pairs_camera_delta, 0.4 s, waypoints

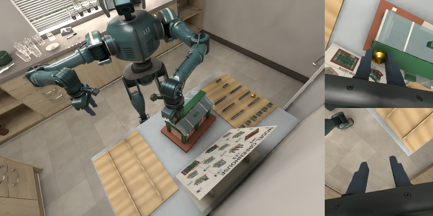R -336 6 728, 13 57 81, 9 80 -59, 40. L 58 50 706, 13 57 81, 56 -71 42, 25. Base. Camera 1641, -13 -57 -81

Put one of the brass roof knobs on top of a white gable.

R: position x=+0 y=+0 z=+0 rotation rx=-0.1 ry=+0.1 rz=-0.1 | L: position x=+0 y=+0 z=+1 rotation rx=+6.9 ry=+30.2 rz=+42.7 grip=-4 | base forward=+0 left=+0 turn_left=+0.0
